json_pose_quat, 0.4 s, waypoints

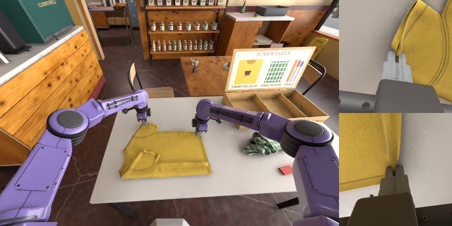R 583 -166 22, 4 0 -100, 100 6 4, 3. L 649 151 31, 3 0 -100, -100 -5 -3, 3. Base. Head 0 46. Camera 132 0 653, 70 0 -72, 0 -100 0
{"right": {"position": [0.583, -0.166, 0.022], "rotation": [0.017, 0.687, 0.726, 0.015], "gripper": 0.003}, "left": {"position": [0.649, 0.151, 0.031], "rotation": [0.010, -0.724, 0.689, -0.010], "gripper": 0.003}, "base": [0.000, 0.000, 0.000], "head": [-0.001, 0.799]}

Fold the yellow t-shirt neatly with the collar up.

{"right": {"position": [0.572, -0.167, 0.037], "rotation": [0.057, 0.685, 0.724, 0.057], "gripper": 0.000}, "left": {"position": [0.619, 0.150, 0.070], "rotation": [0.038, -0.723, 0.688, -0.039], "gripper": 0.000}}
